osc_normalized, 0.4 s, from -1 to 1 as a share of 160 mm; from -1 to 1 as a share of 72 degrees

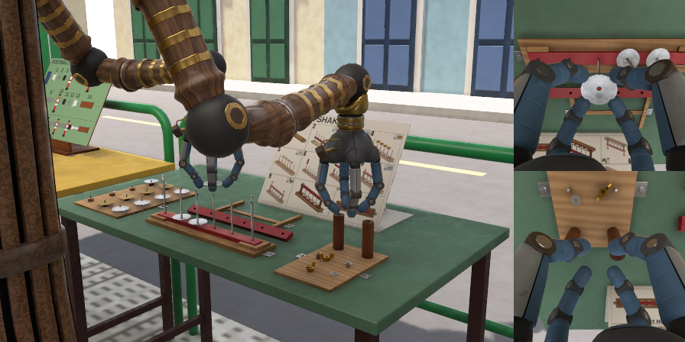R 537 -423 112, 0 0 -100, 71 70 0, 39, tips 0 -30 179, 29 0 179, 0 29 179, -29 0 179. L 419 -97 142, 0 1 -100, -70 71 1, 44, tips 0 32 178, 32 0 178, 0 -32 178, -32 0 178. Base. Camera -557 -1135 520, 72 65 -24, 67 -74 -2

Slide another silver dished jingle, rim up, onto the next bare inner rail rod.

[0.000, 0.004, 0.002, 0.000, 0.000, 0.000, 0.59, 0.000, 0.000, 0.000, 0.000, 0.000, 0.000, 0.000, 0.000, 0.000, 0.000, 0.000, 0.000, -0.005, -0.008, -0.037, 0.000, 0.000, 0.000, 0.70, 0.000, 0.000, 0.000, 0.000, 0.000, 0.000, 0.000, 0.000, 0.000, 0.000, 0.000, 0.000, 0.000, 0.000, 0.000]
